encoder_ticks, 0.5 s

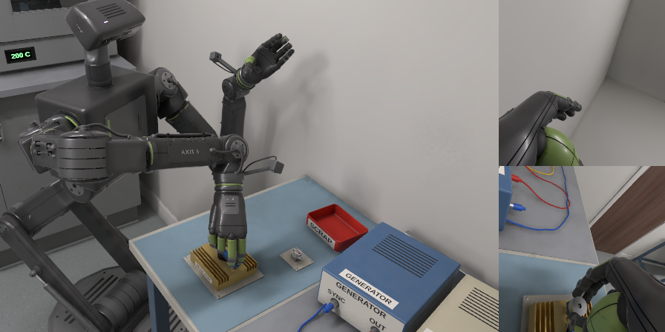R joints 116 28 -115 95 80 -97 121, 532 -196 72, 0 0 -100, 50 -86 0, 18, tips 16 31 124, 24 64 125, 6 64 124, -10 40 64, -21 39 57. L joints 35 15 1 138 32 -36 70, 418 145 393, 44 -83 33, -49 -53 -69, 96, tips 15 12 123, 21 -106 124, 4 -106 125, -13 -107 122, -28 -104 102. Torso joints 296. Base. Camera 861 -874 756, -35 78 -52, 90 44 5
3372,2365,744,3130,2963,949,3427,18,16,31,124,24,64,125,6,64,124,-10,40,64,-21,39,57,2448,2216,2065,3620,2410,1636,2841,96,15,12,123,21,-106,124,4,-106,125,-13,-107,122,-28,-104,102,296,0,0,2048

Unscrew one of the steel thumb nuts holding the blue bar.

3362,2598,789,3277,2872,1312,2783,3,17,54,115,22,51,121,6,53,120,-10,40,59,-21,40,53,2447,2216,2064,3619,2411,1638,2840,96,15,12,123,21,-106,124,4,-106,125,-13,-107,122,-28,-104,102,296,0,0,2048
